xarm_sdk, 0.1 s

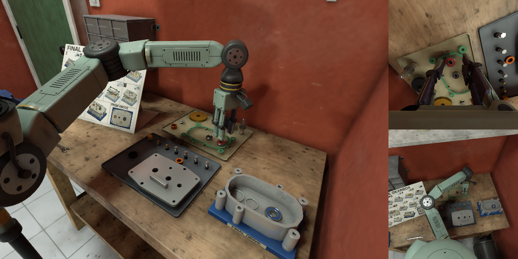R 767 68 76, 0 -1 -100, -100 -10 0, 40. Base. Camera 410 -372 432, 40 74 -54, 89 -46 4
arm.set_servo_cartesian([766.9, 68.1, 75.6, -179.9, -0.6, -84.3])
arm.set_gripper_position(283)
base.move(0.0, 0.0, 0.0)

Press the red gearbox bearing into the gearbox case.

arm.set_servo_cartesian([772.2, 93.1, 61.5, -179.9, -0.4, -81.2])
base.move(-0.1, 0.0, 0.0)
